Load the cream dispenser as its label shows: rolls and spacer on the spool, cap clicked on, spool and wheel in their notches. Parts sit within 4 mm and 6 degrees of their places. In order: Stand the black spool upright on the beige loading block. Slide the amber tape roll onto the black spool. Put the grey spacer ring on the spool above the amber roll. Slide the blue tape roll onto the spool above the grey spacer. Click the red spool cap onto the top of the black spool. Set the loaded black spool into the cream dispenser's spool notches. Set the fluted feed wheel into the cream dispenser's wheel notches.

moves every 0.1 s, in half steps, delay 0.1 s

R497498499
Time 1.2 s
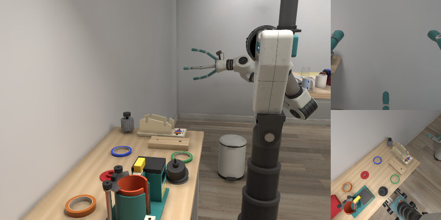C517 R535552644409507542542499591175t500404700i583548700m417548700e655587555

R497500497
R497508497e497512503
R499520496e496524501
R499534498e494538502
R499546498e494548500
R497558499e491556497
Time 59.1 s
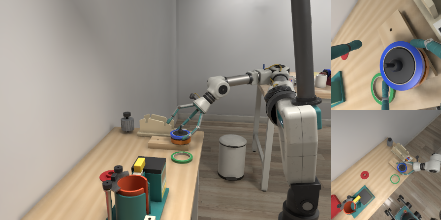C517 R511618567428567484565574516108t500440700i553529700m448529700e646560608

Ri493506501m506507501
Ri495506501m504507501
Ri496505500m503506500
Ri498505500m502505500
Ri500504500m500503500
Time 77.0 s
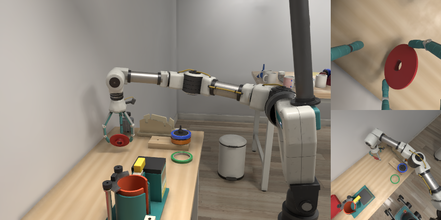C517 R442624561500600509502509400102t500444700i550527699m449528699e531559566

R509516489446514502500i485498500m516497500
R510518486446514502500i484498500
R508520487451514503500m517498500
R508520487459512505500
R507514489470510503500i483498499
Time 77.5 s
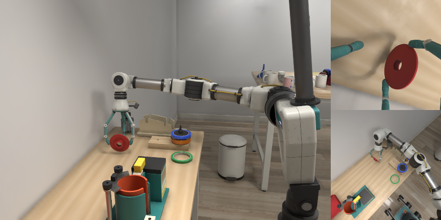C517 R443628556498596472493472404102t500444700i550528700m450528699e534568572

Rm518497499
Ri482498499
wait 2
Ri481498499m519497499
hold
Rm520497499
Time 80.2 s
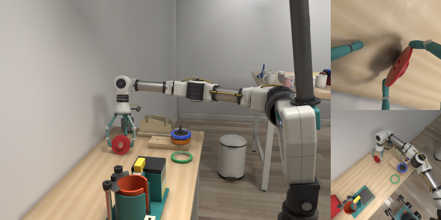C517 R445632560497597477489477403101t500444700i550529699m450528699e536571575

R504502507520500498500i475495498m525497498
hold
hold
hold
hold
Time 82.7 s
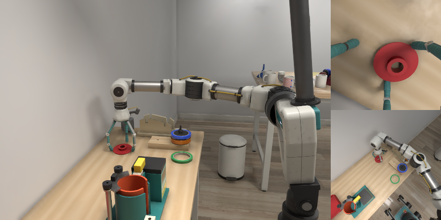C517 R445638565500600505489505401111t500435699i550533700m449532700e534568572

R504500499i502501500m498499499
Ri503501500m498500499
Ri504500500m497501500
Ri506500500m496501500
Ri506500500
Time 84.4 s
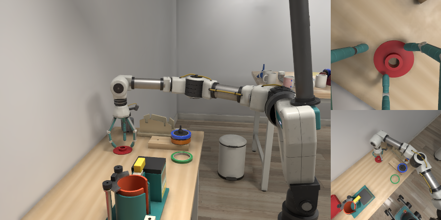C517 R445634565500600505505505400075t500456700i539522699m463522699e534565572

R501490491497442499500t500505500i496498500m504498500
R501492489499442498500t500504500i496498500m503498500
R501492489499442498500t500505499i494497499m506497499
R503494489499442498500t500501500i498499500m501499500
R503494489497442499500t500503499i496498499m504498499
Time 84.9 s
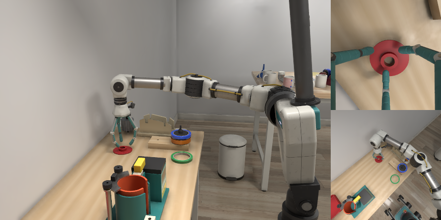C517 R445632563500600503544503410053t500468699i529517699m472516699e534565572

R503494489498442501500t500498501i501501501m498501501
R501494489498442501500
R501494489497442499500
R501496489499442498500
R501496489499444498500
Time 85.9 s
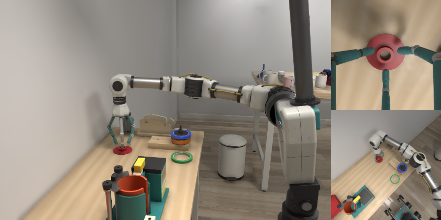C517 R444632560500600500595500469053t500467700i528517700m472516700e534565571

hold
hold
R501496497
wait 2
R501506497
R501516497
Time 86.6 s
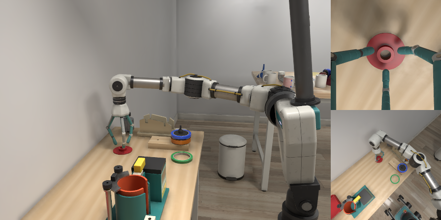C517 R444632560500600500598500479053t500467700i528517700m472516700e533565571

R501524497
R501526497
R501522497
R501518497
hold
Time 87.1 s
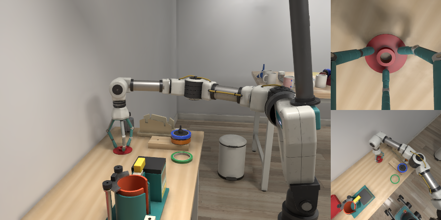C517 R444636560500600500598500479053t500467700i528517700m472516700e533567571

R503504497
hold
Rt500507500i495497500m505497500
Rt500512500i490494500m510494500
Rt500507498i491495498m508495498
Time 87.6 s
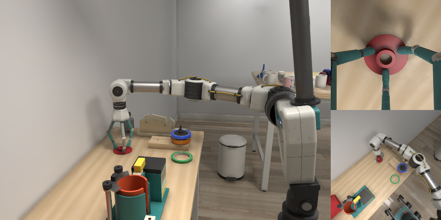C517 R444637560500600500598500479048t500471700i527516700m474515700e533568571

Rt500519494i475486492m523487492
Rt500529489i465480484m536479484
Rt500532488i463479483m538478482
Rt500530489i464479483
Rm538477482
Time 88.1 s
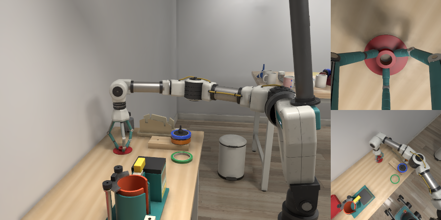C517 R444638559500600500598500479033t500478698i520512698m480512698e533568571

Ri464478483
Rm537476482
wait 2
R504480499
R508462498
R523440501
R545424502
R575416505
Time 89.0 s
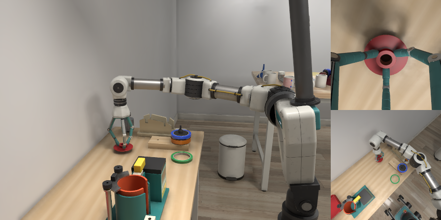C517 R446632560500600500598500479033t500478698i520512698m480512698e534566572

R599414508
R618418509i463479483m537475482e584470586
R629424509e592472584
R633432510
R638438511
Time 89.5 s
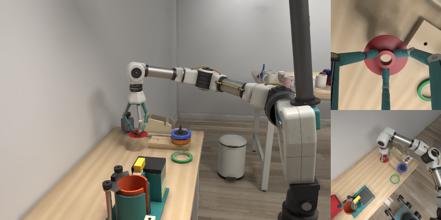C517 R466616562499600501598501479033t500478698i519512698m479512698e549559588

R640444510
R640448512
R644454511
R642462511t500529490i465478483m537476482
R635474509
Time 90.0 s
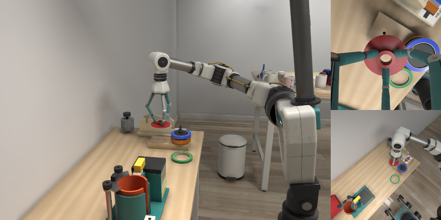C517 R494606565499600501598501479033t500478698i519512698m479512698e569557602

R620488508
R592506506
R564518503
R536518501
hold
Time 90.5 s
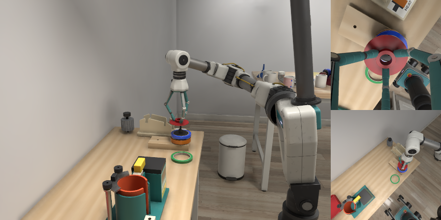C517 R514606567499600500598501479033t500478698i519512698m479512698e587560610

Ri465477483m538475481
R503498497
hold
hold
R501516497499500498500
R500534500497500497500
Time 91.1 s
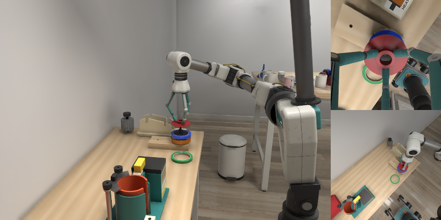C517 R516607568500600500598500479033t500477698i519512698m480511698e588560610

R500544500
R500542500e509512503
R501534497499500498500e509506503
R501530497
R501528497
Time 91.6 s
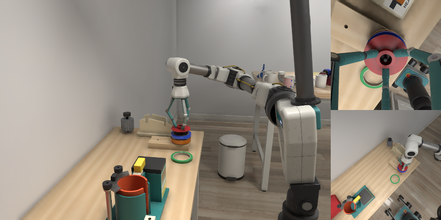C517 R516614568502600499598498479033t500477698i519512698m480511698e589563611

R501526497
R501528497
R501528497t499528490i465478483m537474481
R501532497
R501538497t500530489i463479483m538479483
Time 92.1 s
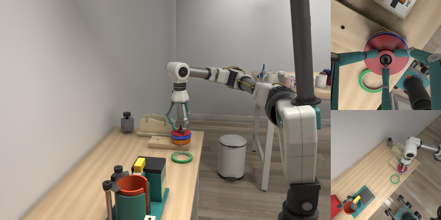C517 R515619568502600499598498479033t500477698i519511698m480511698e590564611

R501538497
hold
R501528497
R501518497
R501510497
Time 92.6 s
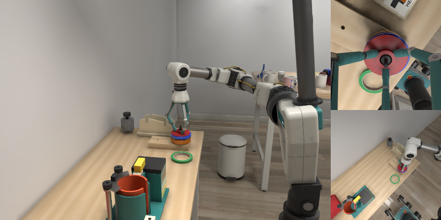C517 R515619568501600499598499478033t500477697i520511697m480511698e590564611

R501500497
R503490497
R503482497
hold
R503482497
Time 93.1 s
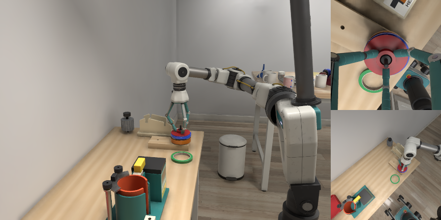C517 R515619568503600499598497479033t500478697i519512698m480512698e590564611

hold
Rt500529490i463478483m537476482
hold
hold
R501502497
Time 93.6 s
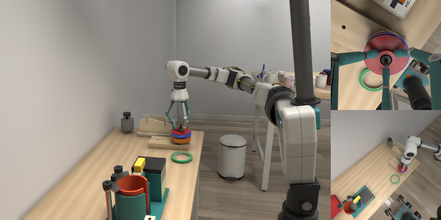C517 R515617568502600499598498479033t500478697i519512698m480512698e589563611

R501506497
R501510497
R501508497t500528491i465479484m536478484
Rt500525492i468480486m533480485
R503500497t500519495i476485491m525485491
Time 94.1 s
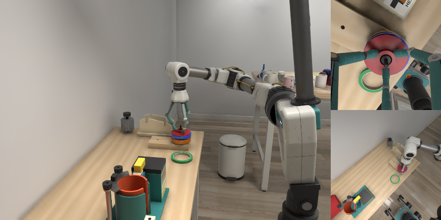C517 R515619568502600499598497479033t500478697i519512698m480512698e590564611

Rt500507499i492495498m509495498
R503498497t500500499i500501500m499500500
R501496497t500499500i501501500m499501500
Rt500501500i499500500m501500500
R501494497t500501500i499500500m501500500
Rt500498500i502502500m498502500
R501494497t500493500i507504500m494504500
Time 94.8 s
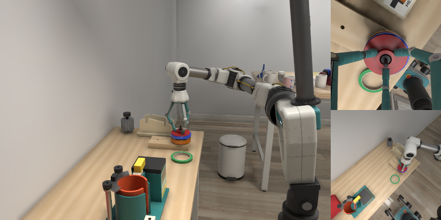C517 R515619568502600499598497479038t500475698i521513699m478513699e590564611

Rt500491501i508504500m493504500
Rt500495501i505502500m496502500
Ri502501501
Ri500500501
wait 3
R499498498
hold
hold
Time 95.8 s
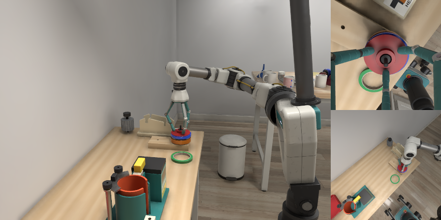C517 R515618568502600499598497479053t500467699i528517700m472517699e590564611

hold
hold
R501476497t500494501i505503500m495503501
R503456497501498504500t500488501i510506500m490506501
R508452498500492519500t500484500i515508500m485508500
R516466499500484538500t500483500i516509500m484509500
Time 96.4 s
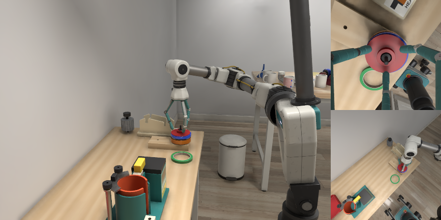C517 R515615568501600499598499479069t500458700i535520700m465521700e589563611

R526482502500476552500t500483500i516509500m484509500
R530488503499472563500t500482500i515509500m485509500
R530492503500468565500t500486500i512507500m488507500
R530496503498468568500
R528498504498468568500
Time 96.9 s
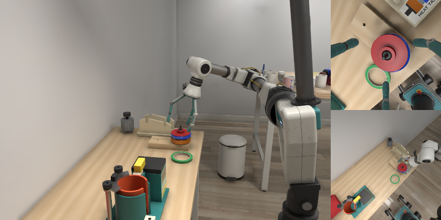C517 R517611569465593495594535496122t500432700i558533700m442534700e613566614

R527500504498468568500e710532454
R524502503500470565500
R520502502499472561500
R513504502499478551500
R509504501498484540500
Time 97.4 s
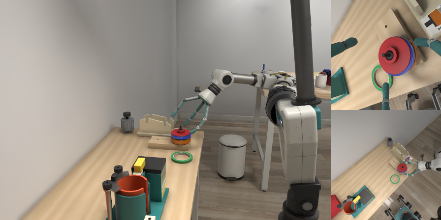C517 R520611569430570482568572513125t500431700i559534700m440534700e652572607

R503502501500490525500
hold
hold
hold
hold
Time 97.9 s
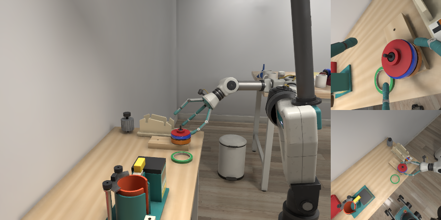C517 R520611569422559478556581516125t500431700i559534700m440534700e663574601

R489512491
R477528486
R465542484
R464546484
R467542488
R474534490t500501500i499499500m501499500
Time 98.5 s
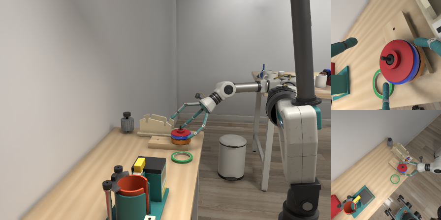C517 R515616568422559478556581516125t500431700i559534700m440534700e658573604

R482524491t500504500i497498500m503498500
R494514494
R501506496t500504500i497498500m503498500
Rt500506500i491495500m508495500
Rt500501500i499500500m501500500
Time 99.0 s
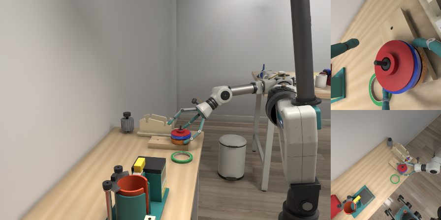C517 R512622567422559478557581516118t500435700i557532700m443533700e654572606

Rt500505500i493496500m507496500
Rt500514499i481489499m520489499
Rt500527498i465480496m535480496
Rt500528497i459478494m541478494
Rt500490501i497504500m504504500
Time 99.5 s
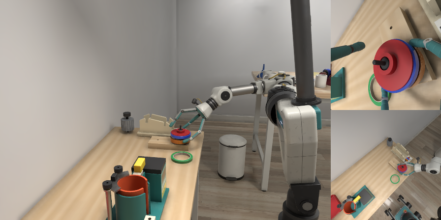C517 R512622567422559478557581516097t500452699i553525700m447525700e654572606

Ri498507500m502506500
Rt500479501m502508499
Ri495504499m506504499
Ri494503500
Ri493503499m508502500
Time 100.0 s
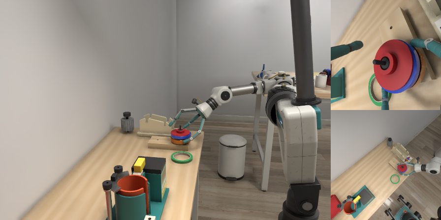C517 R512622567422559478556581516108t500443699i554530700m446530699e654572606

Ri492501500
R503490497m509499501
R503474497i491499500
R503458497497502499500i490499500m510498500e508506498
R501444496i490497500e504508499
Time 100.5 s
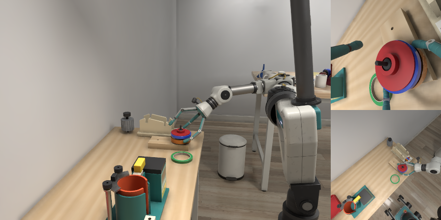C517 R512620567422559478556581516110t500442699i553533699m446533700e654572606

R496440501490508495500i489496500m511495500
R490440509482514489500i488495500m512494500
R479440521471524482500i488494500
R471440534463532476500i487493500m513494500
R464444545458536474500i486493500m514494500
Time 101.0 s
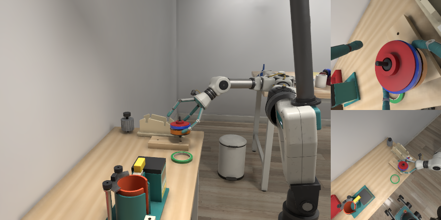C517 R510610569424562478563578502109t500442699i554532699m447531699e651573607

R458450553455540472500i485493500m514494500
R456456558453540471500m514494500
R452460561453542471500i484494500m515494499
R453464563453540471500i483494500
R451468564453540471500i482494500m516495499
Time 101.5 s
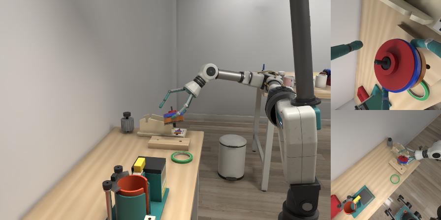C517 R501601581432569476572558461106t500442699i554529699m448529699e638570612

R451470564453540471500i481495500
R451474564453542471500i480495500
R452478566455542470500i479495499
R452480566455542470500m517497499e423484508
R452482566453540471500i478496499
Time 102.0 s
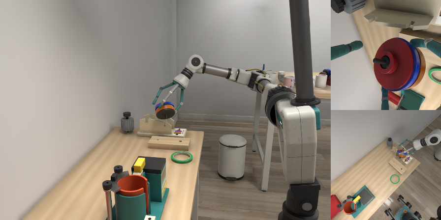C517 R491597594440574471565524428106t500442699i554528699m448528699e622569614

R452486566453540471500i477496499
R452490566453542471500m518497500
R454494565453542471500i476496499
R455500563455542470500i475496499m519498500
R457504562455540470500
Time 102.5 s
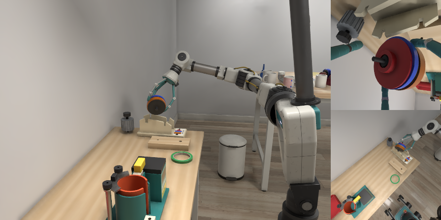C517 R481596607447575462542485411106t500442699i553528700m448528700e606566614

R461512556455538472500i474497498m520498499
R467518548459536475500m521498499
R476524535466532479500i474497498
R485526524474524483500i473497498m522498499
R491524511482518489500m523498498
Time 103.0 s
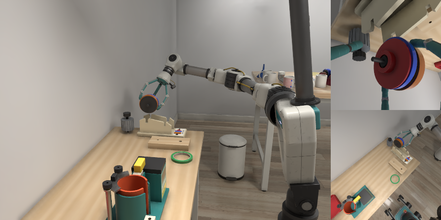C517 R474600617450573453514453413105t500442699i553528700m447528700e591566612

hold
Ri472498498m524499498
hold
Ri471498497m525499498
Rm526498498
Ri471497497
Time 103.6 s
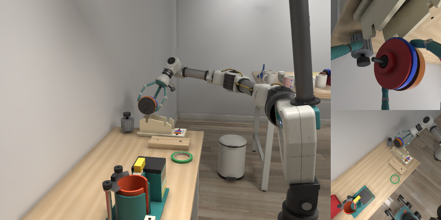C517 R473603618450572452507448415106t500442699i552529699m447529699e588567611

R503498497505500503500i470497497m527498498
R505502494510502505500m528498498
R505504494513502506500
R506502492511502507500i469497497m529498498
R505504494510502505500m530497498
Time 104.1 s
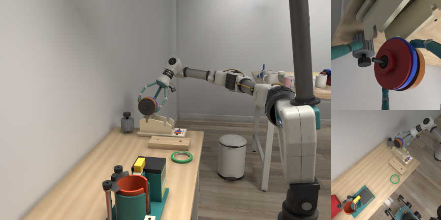C517 R473604618447573456508452412106t500442699i552529699m447530699e591567612

R503508495508502504500
R503514497505502503500i468497497m531497498
R503522497
R502536493i467497497m532496498
R501548491
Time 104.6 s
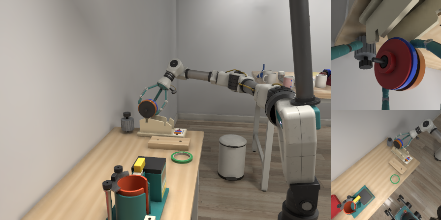C517 R473607618445573459508456410106t500442699i552529699m447530699e595568613

R502558493m533496497
R503560495i466497496
R503558497m534496497
R503550497
R504532499i465497496m535495497
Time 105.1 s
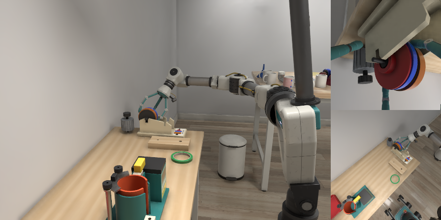C517 R473619618445573459508456410106t500442699i552529699m447530699e597572613

R503516497
R503502497i464497496m536495496
hold
Ri464496496m537494496
Ri463496496m538494496
R501496497
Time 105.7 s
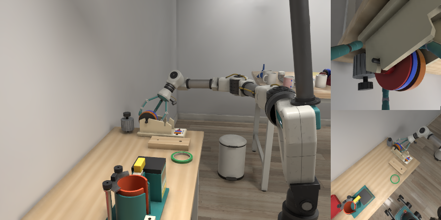C517 R473623618445573459508456411106t500442699i552530699m447530699e597574613

R502496499i463495496m539494496
R503496501t500496500i466497497m536496497
R503496503
R504496505t500494500i468499498m534497498
Rt500491500i473501499m528500499
R503496501t500496501i471499499m530498499
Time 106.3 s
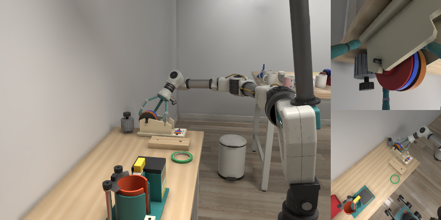C517 R473623619445573459508456411111t500437699i552532700m447531699e597574613

Rt500493500i477501500m525500500
Ri479500500m523500500
Ri480500500m521500501
Rt500499500i481499500m519499500
Ri483499500m517499500
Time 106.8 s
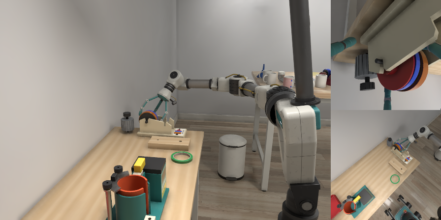C517 R473623619445573459508456410120t500429699i553536700m448535701e596574613

Ri484498500m515499500
Ri486498500m513499500
Ri488498500m511499500
Ri489498500m510499500
Ri491498500m508499500
Ri492498500m506499500
Ri494498500m504499500
R503496497i495499500m503499500
Ri497499500m501500500
Ri498499500m500500499
Ri500499500m498500499
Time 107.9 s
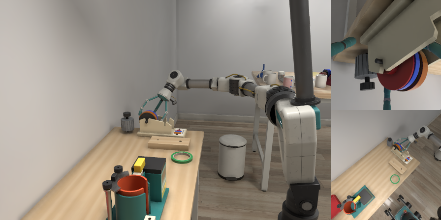C517 R473623619445573459508456410121t500428699i554535700m446535701e597574613

Ri501500500m497500499
Ri502500500m496500500
Ri504501500m495501500
Ri505501499m495501500
Ri505501499
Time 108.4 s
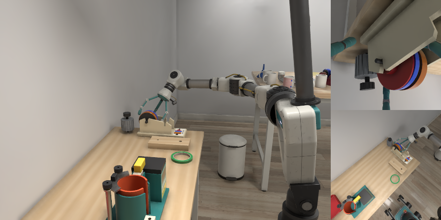C517 R474623619445573459508456411126t500428699i557535700m441535700e597574613

hold
hold
R512476505
R520454510t500503500i497498500m502499500
R529430518502500499500t500508500i492495500m507496500
